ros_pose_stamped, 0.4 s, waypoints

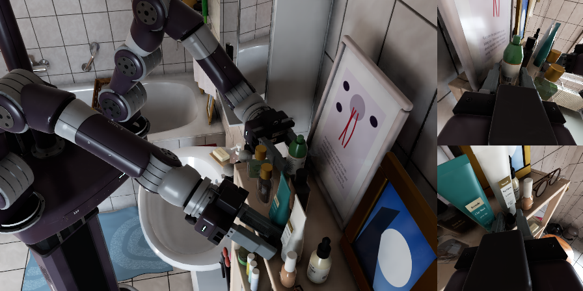R 652 -53 1487, 92 15 -37, 17 -99 1, 28. L 599 137 1498, 87 -49 -9, -49 -87 0, 44. Camera 815 -446 2066, -42 62 -66, 83 56 0
right_pose: {position: {x: 0.6522, y: -0.0530, z: 1.4870}, orientation: {x: -0.825, y: -0.072, z: -0.559, w: 0.045}}
right_gripper: {position: 0.0278}
left_pose: {position: {x: 0.5989, y: 0.1365, z: 1.4976}, orientation: {x: 0.714, y: -0.187, z: 0.652, w: 0.171}}
left_gripper: {position: 0.0437}

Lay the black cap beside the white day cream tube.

right_pose: {position: {x: 0.6384, y: -0.0548, z: 1.4917}, orientation: {x: -0.825, y: -0.072, z: -0.559, w: 0.045}}
right_gripper: {position: 0.0258}
left_pose: {position: {x: 0.5868, y: 0.1431, z: 1.5004}, orientation: {x: 0.713, y: -0.187, z: 0.653, w: 0.171}}
left_gripper: {position: 0.0422}
